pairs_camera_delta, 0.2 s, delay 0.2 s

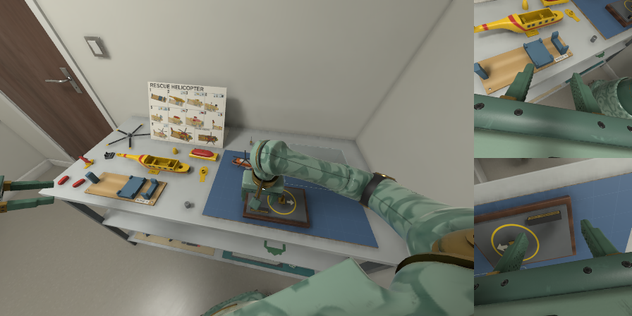R 68 136 520, -4 66 75, -99 -13 7, 81. L -534 97 445, 63 3 77, 63 55 -54, 56. Base. Head -19 46. Camera 1377, 0 -70 -72

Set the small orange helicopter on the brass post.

R: position x=-18 y=-14 z=+16 rotation rx=+28.1 ry=-7.6 rz=-1.3 grip=-8 | L: position x=+0 y=+0 z=+0 | base forward=+0 left=+0 turn_left=+0.0 | head pan=+0.1 tilt=+0.0
